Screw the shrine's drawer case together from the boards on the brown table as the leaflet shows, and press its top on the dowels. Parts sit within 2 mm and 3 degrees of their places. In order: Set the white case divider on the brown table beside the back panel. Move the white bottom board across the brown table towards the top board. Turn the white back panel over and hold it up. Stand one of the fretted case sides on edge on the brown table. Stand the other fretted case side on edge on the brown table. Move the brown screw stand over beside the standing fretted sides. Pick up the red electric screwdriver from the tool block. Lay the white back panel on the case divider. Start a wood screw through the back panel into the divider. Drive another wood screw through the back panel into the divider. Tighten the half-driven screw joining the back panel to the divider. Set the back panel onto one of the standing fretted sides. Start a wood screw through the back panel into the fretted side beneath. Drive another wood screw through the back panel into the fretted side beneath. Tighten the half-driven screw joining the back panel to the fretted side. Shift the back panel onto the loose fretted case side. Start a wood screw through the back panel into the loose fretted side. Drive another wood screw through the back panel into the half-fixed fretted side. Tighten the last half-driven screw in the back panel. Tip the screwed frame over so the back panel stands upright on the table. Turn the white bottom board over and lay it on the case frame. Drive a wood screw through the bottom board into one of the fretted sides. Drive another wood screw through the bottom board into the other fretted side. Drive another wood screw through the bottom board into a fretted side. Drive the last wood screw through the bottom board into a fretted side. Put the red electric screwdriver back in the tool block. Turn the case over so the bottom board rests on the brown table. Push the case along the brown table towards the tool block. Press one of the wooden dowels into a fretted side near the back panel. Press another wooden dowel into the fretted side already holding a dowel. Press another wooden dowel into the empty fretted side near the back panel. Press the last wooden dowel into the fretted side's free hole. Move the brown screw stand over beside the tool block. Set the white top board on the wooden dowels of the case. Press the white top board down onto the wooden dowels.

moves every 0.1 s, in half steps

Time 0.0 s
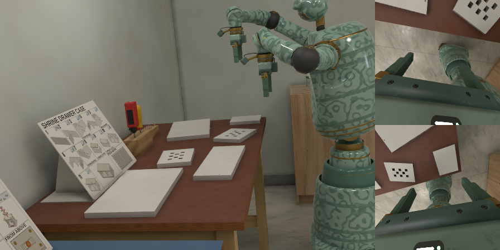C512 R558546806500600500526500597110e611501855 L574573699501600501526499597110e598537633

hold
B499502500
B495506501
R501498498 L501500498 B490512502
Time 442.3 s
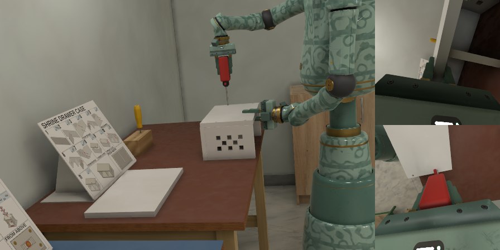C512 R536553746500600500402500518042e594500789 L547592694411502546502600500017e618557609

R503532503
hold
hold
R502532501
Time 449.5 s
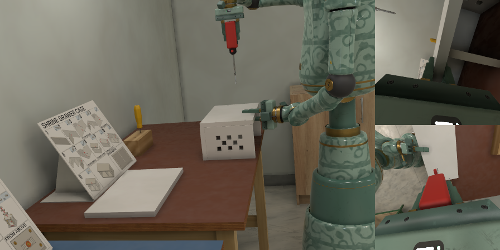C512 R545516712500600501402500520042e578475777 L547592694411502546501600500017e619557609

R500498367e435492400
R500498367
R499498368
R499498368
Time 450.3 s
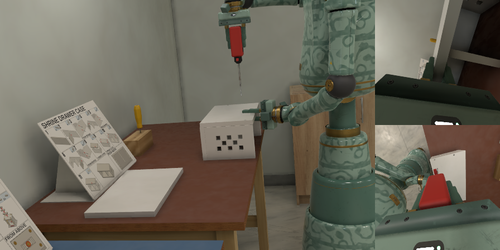C512 R545522664500600501402500520042e560476734 L547592694411502546502600500017e619557609

R502594454
R501580472
R500552484
R501524493
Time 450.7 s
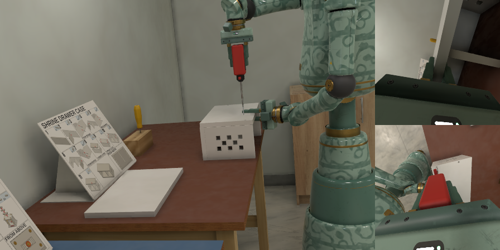C512 R545539657500600501402500520042e561487727 L547592694411502546502600500017e619557609

hold
R501500498
hold
R500498500
hold
R500500500
R500504500
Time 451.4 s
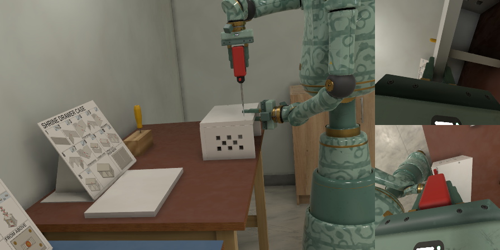C512 R545539657500600500402500520042e561489727 L547592694411502546502600500017e619557609

R501508498
R503510500
R503510500
R502510501
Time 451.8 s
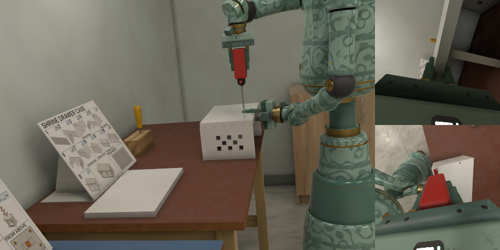C512 R545542657500600500402500520042e561490727 L547592694411502546502600500017e619557609

R500510500
R500510500
R500508500
R500508500e503514500
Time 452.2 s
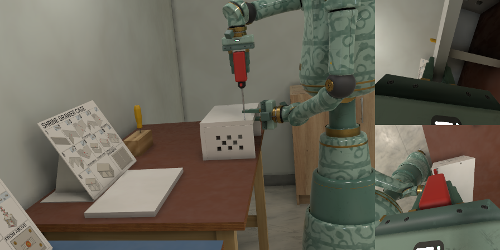C512 R545544656500600500402500520042e561492727 L547592694411502546502600500017e619557609

R500508500
R500508500
R500508500
R502510501
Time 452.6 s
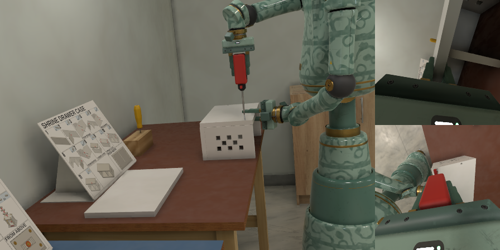C512 R545546656500600500402500520042e562494727 L547592694411502546502600500017e619557609

R502510501
R500508500
R500498500
hold
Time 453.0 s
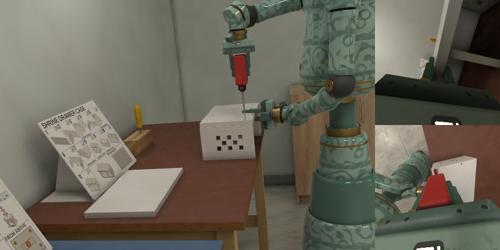C512 R545547656500600500402500520042e562495727 L547592694411502546501600500017e619557609

hold
hold
hold
hold
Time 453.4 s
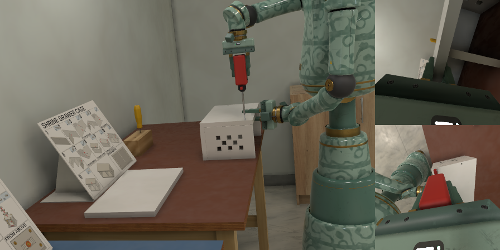C512 R545547656500600500402500520042e562495727 L547592694411502546502600500017e619557609

R499496502
R499494502
R500492500
R500494500
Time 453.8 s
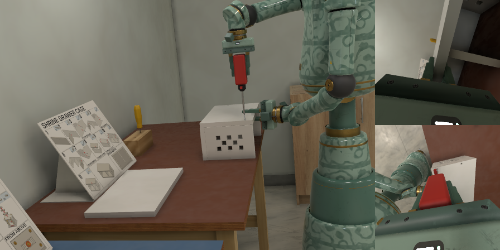C512 R545546657500600500402500520042e562494727 L547592694411502546502600500017e619557609

hold
R499498502
R499500502
R499504502
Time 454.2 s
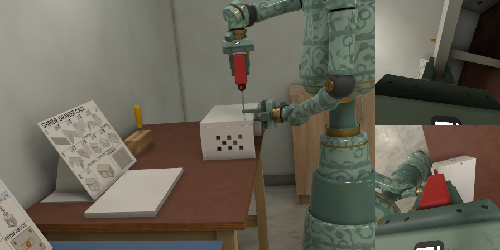C512 R545546657500600500402500520042e562494727 L547592694411502546502600500017e619557609

R500506500
R500508500
R500498500
hold
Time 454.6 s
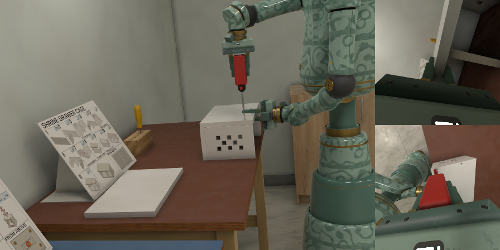C512 R545547657500600500402500520042e562495727 L547592694411502546502600500017e619557609

hold
hold
hold
hold
hold
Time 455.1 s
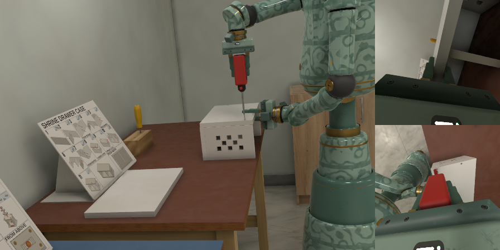C512 R545547657500600500402500520042e562495727 L547592694411502546502600500017e619557609

R500494500
R500492500
R503494500
R506496500
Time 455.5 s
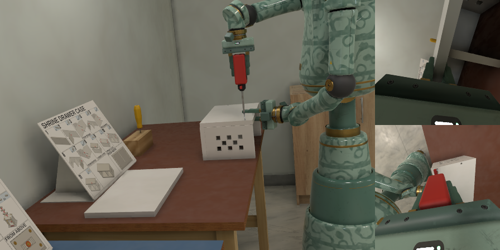C512 R545546657500600500402500520042e562494727 L547592694411502546502600500017e619557609

R504498498
hold
R500502500
R500506500
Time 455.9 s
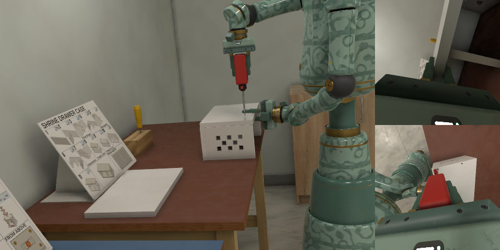C512 R546547656500600500402500520042e562494727 L547592694411502546502600500017e619557609

R500508500
R500498500
hold
hold
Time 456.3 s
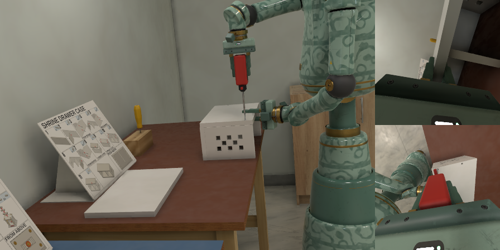C512 R546547656500600500402500520042e562494727 L547592694411502546502600500017e619557609

hold
hold
hold
hold
R502502501
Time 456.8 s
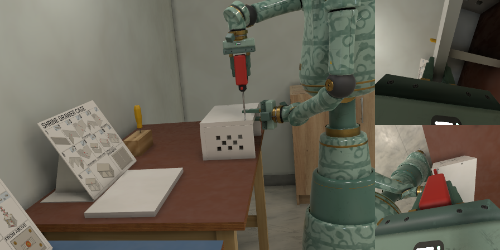C512 R546547656500600500402500520042e562494727 L547592694411502546501600500017e619557609

R503508503
R505514504
R505520504
R503522505
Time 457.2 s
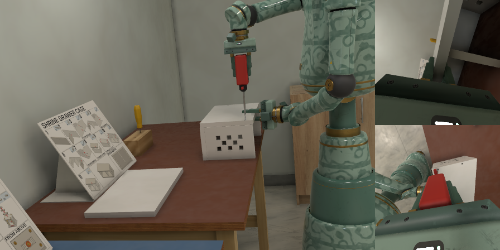C512 R546547657499600500402499520042e562495727 L547592694411502546501600500017e619557609

R503524505
hold
hold
R503520503
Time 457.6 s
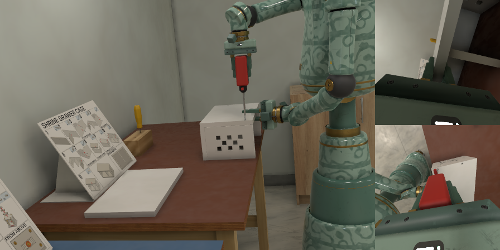C512 R546548657498600500402498520042e562495728 L547592694411502546501600500017e619557609

R503520503
R503522503
R503522503
R505522504
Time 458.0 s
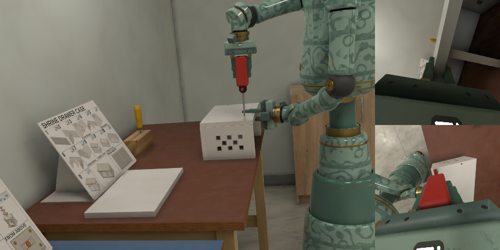C512 R546548657497600500402497520042e562495728 L547592694411502546502600500017e619557609

R505522504
hold
hold
hold
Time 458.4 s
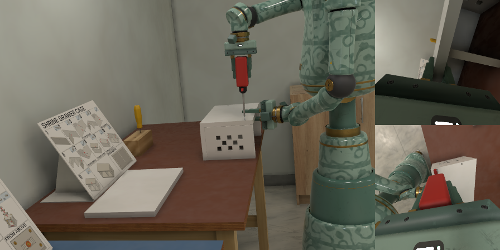C512 R546549657497600500402497520042e562496728 L547592694411502546502600499017e619557609

R503520503
R503524503
R503526503
R503528503
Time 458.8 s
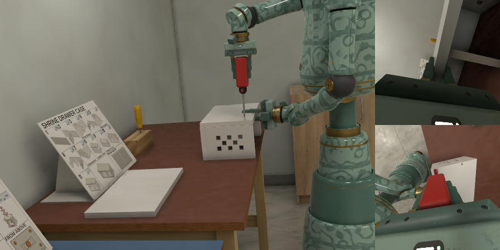C512 R546549657497600500402497520042e562496728 L547592694411502546501600500017e619557609

R500528503
R500528503
R500530503
hold
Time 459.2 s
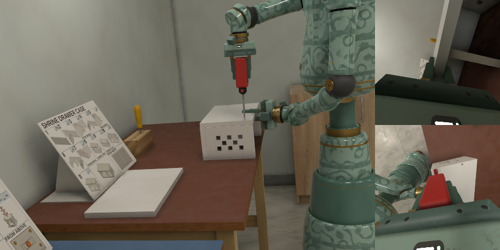C512 R546550657498600500402498519042e562496727 L547592694411502546501600500017e619557609

hold
hold
hold
R503530503
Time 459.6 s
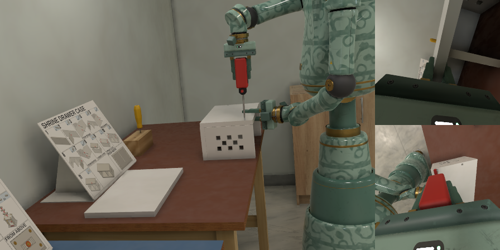C512 R546550657498600500402498519042e562496727 L547592694411502546501600500017e619557609

hold
hold
hold
R502530504
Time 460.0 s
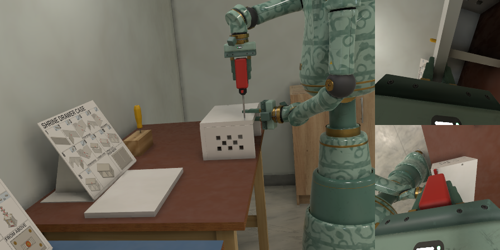C512 R546550657498600500402498519042e562497727 L547592694411502546501600500017e619557609

hold
hold
hold
R502530501
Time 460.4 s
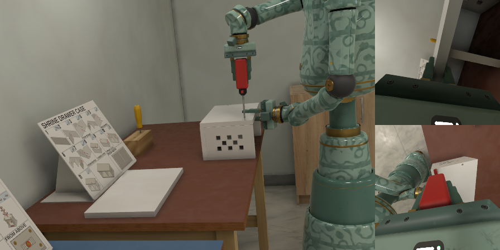C512 R546551657498600500402498519042e562497727 L547592694411502546501600500017e619557609

hold
hold
R502528504
R502528504
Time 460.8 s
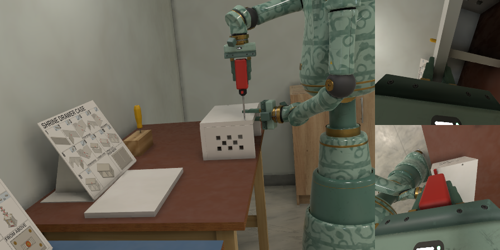C512 R546551657498600500402498519042e563497727 L547592694411502546501600499017e619557609

hold
hold
hold
hold
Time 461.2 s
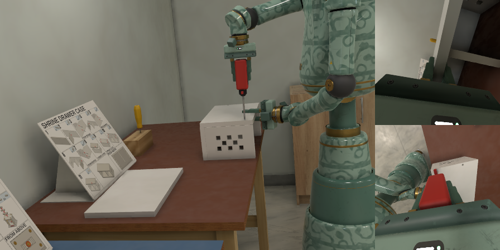C512 R546551657498600500402498519042e563497727 L547592694411502546501600500017e619557609

R503528503
hold
R503530503
hold
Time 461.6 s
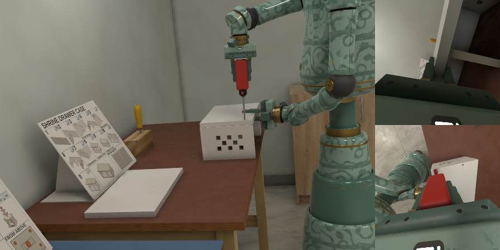C512 R546552657498600500402498519042e563498727 L547592694411502546501600499017e619557609

hold
R502530504
hold
hold
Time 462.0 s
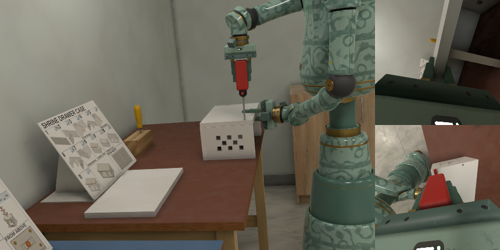C512 R546552657498600500402498519042e563498727 L547592694411502546501600499017e619557609

R500530503
hold
hold
R503530503
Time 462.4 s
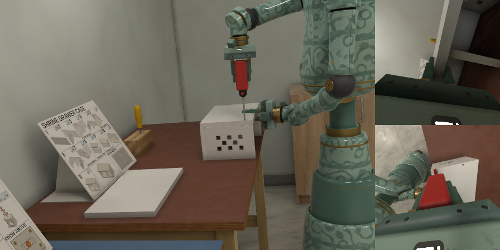C512 R546552657498600500402498519042e563498727 L547592694411502546502600500017e619557609

L498506499
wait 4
L498504499
hold
hold
hold
R502532504
hold
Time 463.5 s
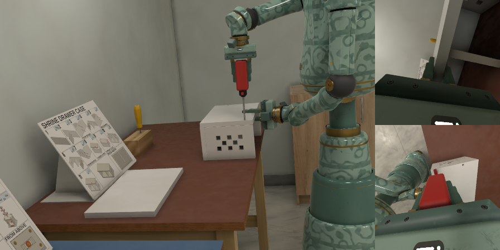C512 R546552657498600500402498519042e563498727 L547592694411502546501600500017e618557609

R502530504
L498506499
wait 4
R500532503
hold
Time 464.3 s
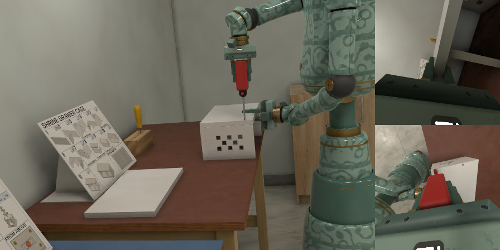C512 R546552657498600500402498519042e563498727 L547592694411502547501600500017e618557609

hold
R502530504
hold
hold
L498504499
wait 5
R502524501 L498506499
R502518501
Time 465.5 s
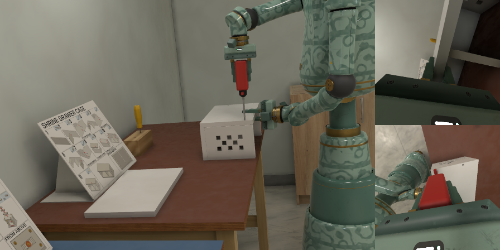C512 R546552657498600500402498519042e563498727 L547592694411502547501600499017e619557609

R503510503
R502504504
L498504499
hold
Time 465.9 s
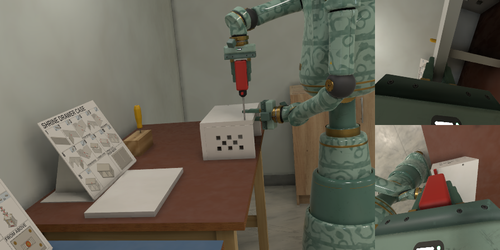C512 R546552657499600500402499520042e563498728 L547592694412502547502600500017e619557609

hold
R503506500
R503512503
R503520503
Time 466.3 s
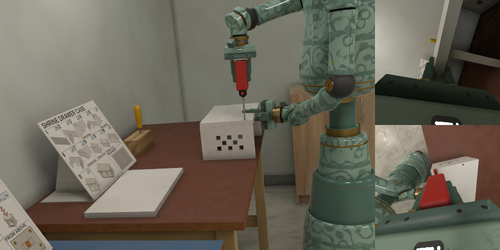C512 R546552657498600500402498519042e563498728 L547592694412502547502600500017e619557609

R503524503
R502528501
R502530501
L498506499
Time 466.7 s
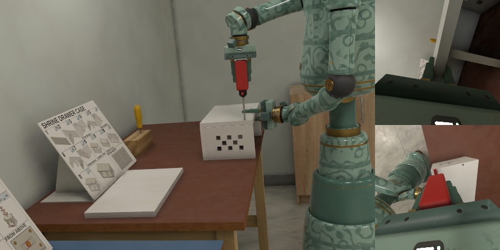C512 R546552657498600500402498519042e563498727 L547592694412502547502600500017e618557609

hold
R502530504
hold
R502530504
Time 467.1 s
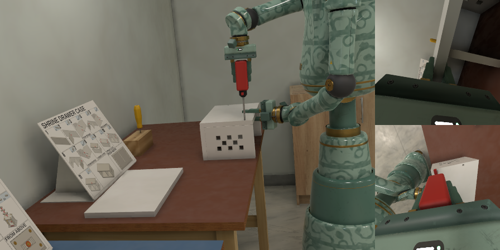C512 R546552657498600500402498518042e563498727 L547592694412502547501600500017e618557609

hold
hold
R500530503 L500504500
hold
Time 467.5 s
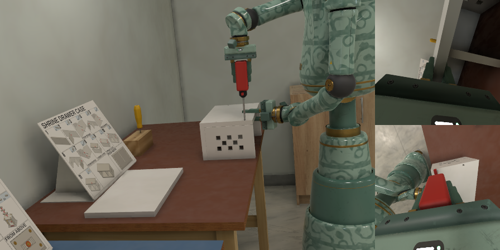C512 R546553657498600500402498518042e563498727 L547592694412502547501600500017e618557609

R503530503
R503530503
hold
hold
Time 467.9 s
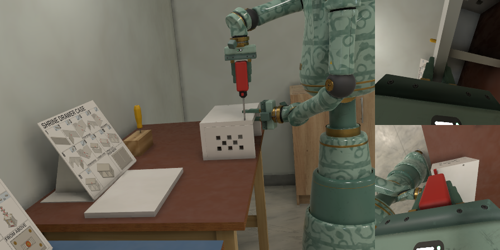C512 R546553657498600500402498518042e563498727 L547592694412502547501600500017e618557609

hold
R502530504
hold
hold
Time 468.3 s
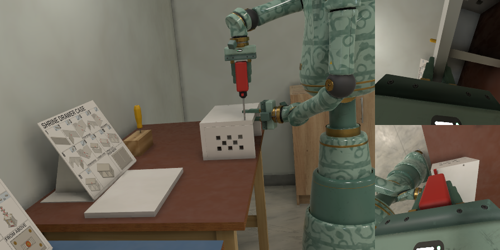C512 R546553657498600500402498518042e563499727 L547592694412502547501600500017e618557609

hold
R502530504
hold
hold
